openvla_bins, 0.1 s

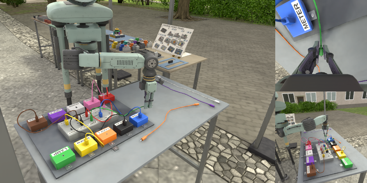R 52 70 1094, -4 89 46, -37 -44 82, 12. Base. Camera 628, 3 -89 -46

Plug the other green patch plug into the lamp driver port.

125 114 119 126 141 137 20 128 128 128
